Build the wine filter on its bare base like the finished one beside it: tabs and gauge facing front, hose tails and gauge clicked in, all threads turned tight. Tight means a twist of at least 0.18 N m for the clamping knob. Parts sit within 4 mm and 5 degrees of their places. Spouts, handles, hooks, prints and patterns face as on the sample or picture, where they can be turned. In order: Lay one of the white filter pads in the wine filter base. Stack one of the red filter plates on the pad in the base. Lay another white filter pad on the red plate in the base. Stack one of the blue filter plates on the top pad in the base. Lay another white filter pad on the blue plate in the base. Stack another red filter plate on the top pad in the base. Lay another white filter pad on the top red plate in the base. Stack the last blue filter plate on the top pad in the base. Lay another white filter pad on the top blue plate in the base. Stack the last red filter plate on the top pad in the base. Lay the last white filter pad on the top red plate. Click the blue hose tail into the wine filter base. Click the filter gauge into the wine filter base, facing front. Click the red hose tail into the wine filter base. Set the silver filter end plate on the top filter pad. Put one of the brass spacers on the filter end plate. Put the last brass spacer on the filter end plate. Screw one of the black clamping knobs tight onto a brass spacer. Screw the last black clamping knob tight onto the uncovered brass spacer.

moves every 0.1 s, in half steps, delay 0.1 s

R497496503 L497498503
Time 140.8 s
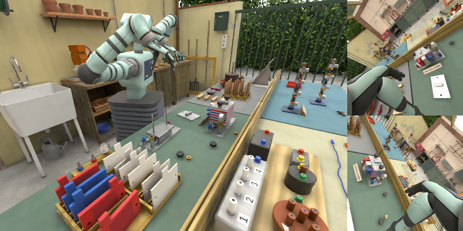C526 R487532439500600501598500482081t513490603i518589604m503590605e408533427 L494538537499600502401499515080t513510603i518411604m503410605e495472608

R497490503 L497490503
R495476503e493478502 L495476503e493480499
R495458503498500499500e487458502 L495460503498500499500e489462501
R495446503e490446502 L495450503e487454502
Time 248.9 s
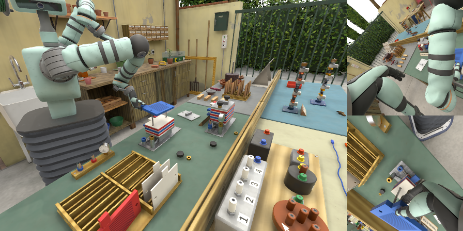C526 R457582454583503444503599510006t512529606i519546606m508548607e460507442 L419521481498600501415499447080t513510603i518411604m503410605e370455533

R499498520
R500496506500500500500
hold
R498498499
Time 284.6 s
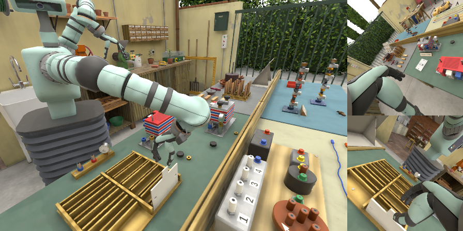C526 R491591354489597480416501554030t512518604i518561606m504561605e451522361 L420521481498600501415499447080t513510603i518411604m503410605e370455533

hold
R497496503499500502500
R497496503
hold
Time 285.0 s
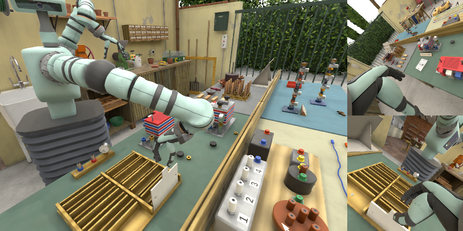C526 R491591354486597478417500555030t512518604i518561606m504561605e452523362 L419521480498600501415499447080t513510603i518411604m503410605e370455533

hold
hold
hold
R495496503
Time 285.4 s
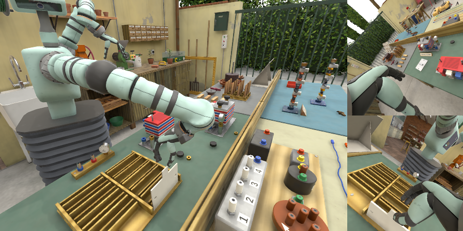C526 R491591354486596478417500555030t512518604i518561606m504561605e452523362 L420521481498600501415499447080t513510603i518411604m503410605e370455533

hold
hold
hold
R497508503t500504500i500494500m500495500
R497522503500502500500
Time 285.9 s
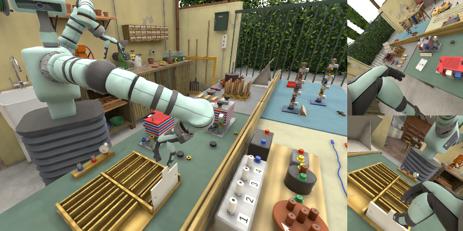C526 R491592355486597478417500555030t512518604i518560606m504561605e452524363 L420521481498600501415499447080t513510603i518411604m503410605e370455533

R499532502t500504500m500495500
R497536500t500503499i500496499m500498499
R497534500500500500500t501515496i499489497m500495498
R496526502t500501500i500499500m500499500
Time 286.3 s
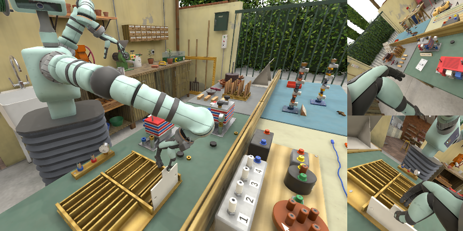C526 R491600355485596478417500556019t513523604i518554605m504555605e454530366 L420521480498600501415499447080t513510603i518411604m503410605e370455533

R496512502t501509497i499494498m500496499
Rt500494502i500506501m500501501
hold
Rm500502501
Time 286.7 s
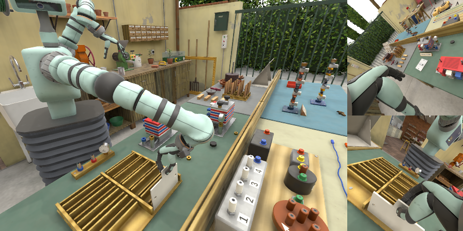C526 R491603355485596478417500556011t513528603i517551604m504553605e454532366 L420521481498600501415499447080t513510603i518411604m503410605e370455533

R496496502
hold
hold
Rt500506500i500493500m500494500
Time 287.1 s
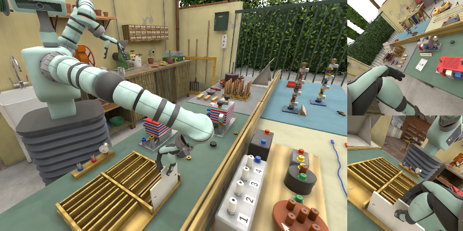C526 R491603355485596478417500556018t513524604i517554605m504554605e454532366 L420521480498600501415499447080t513510603i518411604m503410605e370455533

Rt501510500i500490500m500491500
Ri500492500m500492500
hold
Rt500503499
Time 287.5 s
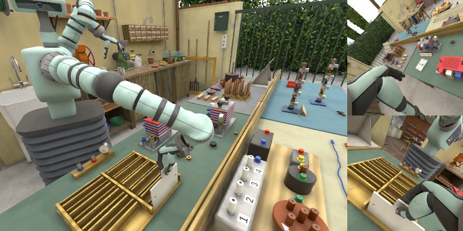C526 R491603355485596478417500556003t514531605i518547605m504547605e454532366 L420521480498600501415499447080t513510603i518411604m503410605e370455533

Rt500505499i500498500
Rt500507498i500497500m499498499
Rt499509497i501496499
Rt499510496i500495498m499497498
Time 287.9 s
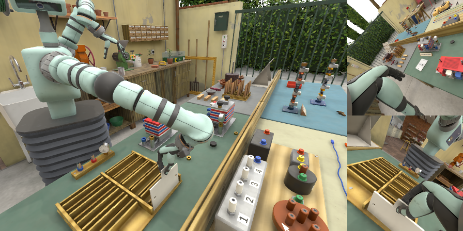C526 R491603355485596478417500556001t514533605i518547606m503546606e454532366 L420521481498600501415499447080t513510603i518411604m503410605e370455533

Ri500494498m500496498
Rt500510495i499494497m501495497
hold
R496492502
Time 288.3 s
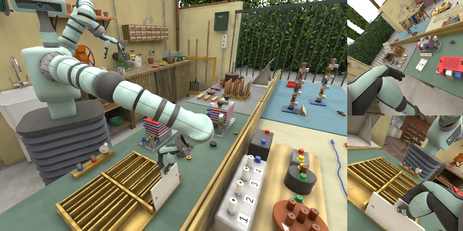C526 R491603355485596478417500556000t513534604i518546606m502546605e454532366 L420521480498600501415499447080t513510603i518411604m503410605e370455533

R496478502
R496460502
R496436507498502493500
R495418519493506486500
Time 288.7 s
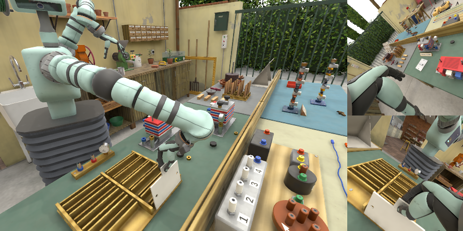C526 R491599355485596478417500556000t513534603i518546605m503546605e453528365 L420521480498600501415499447080t513510603i518411604m503410605e370455533

R493418546493512481500
R494426576492520475500
R494438594494528476500
R493448601495532478500
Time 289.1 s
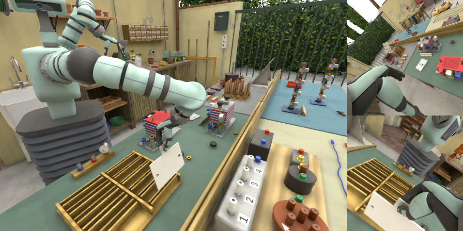C526 R491581367499596472425518564000t513534603i518546605m503546605e443511354 L419521480498600501415499447080t513510603i518411604m503410605e370455533

R492456606494532479500
R492462609491530482500
R488470610489530483500
R484476612486528483500
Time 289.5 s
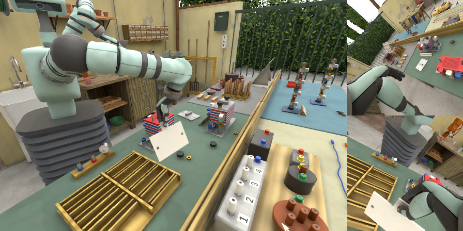C526 R490572390506593465446533577000t513534603i518546605m503546605e442507354 L420521481498600501415499447080t513510603i518411604m503410605e370455533

R481482615480522483500
R478490613477518483500
R476498603473512482500
R474504593470504483500
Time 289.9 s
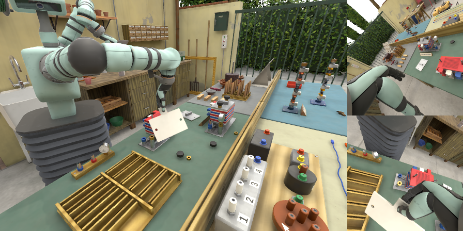C526 R486569413511585448463552577000t513534603i518546605m503546605e451512363 L420521481498600501415499447080t513510603i518411604m503410605e370455533

R473508582469498481500
R473512572469496481500
R471514562470492483500
R472516555469488484500
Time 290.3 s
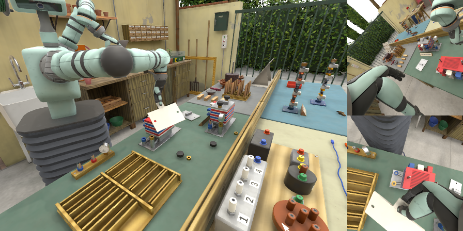C526 R481572430522567429471574561000t513534603i518546605m503546605e462516381 L420521481498600501415499447080t513510603i518411604m503410605e370455533

R473518551470486483500
R471520546470486483500
R471522544470486483500
R471522541473484482500e510496597
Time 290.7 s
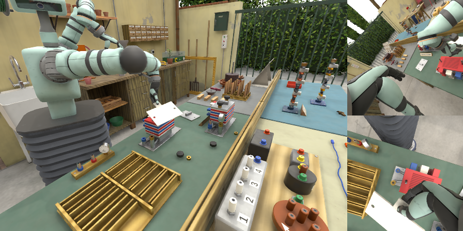C526 R477575439536548420476588541000t513534603i518546605m503546605e467516396 L420521481498600501415499447080t513510603i518411604m503410605e370455533

R469522540473482482500e503488599
R469524540473482482500e495484605
R468524541473482482500e484488615
R468524544476482482500e474492617
